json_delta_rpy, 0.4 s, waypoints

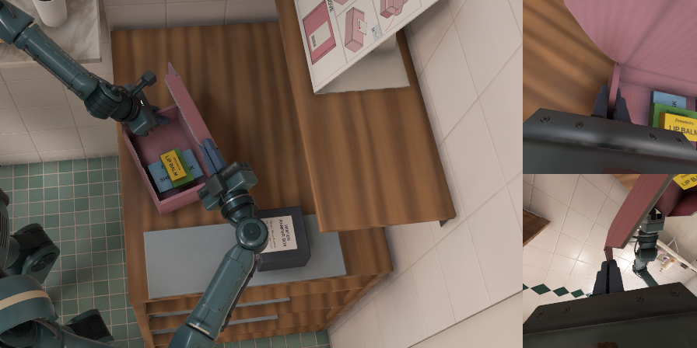R 537 -73 989, 18 98 0, -71 13 -69, 2. L 553 123 798, 61 -10 -79, -16 -99 1, 9. Base. Camera 176 -526 2156, 32 27 -91, 80 -59 11

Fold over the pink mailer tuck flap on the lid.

{"right": {"position": {"x": -8.4, "y": 1.8, "z": -23.0}, "rotation": {"roll": -8.9, "pitch": -39.5, "yaw": 2.5}}, "left": {"position": {"x": -0.1, "y": -0.2, "z": -1.0}, "rotation": {"roll": -0.2, "pitch": 0.0, "yaw": -0.2}, "grip": 0.06}, "base": {"forward": -0.1, "left": 0.1, "turn_left": 0.0}}
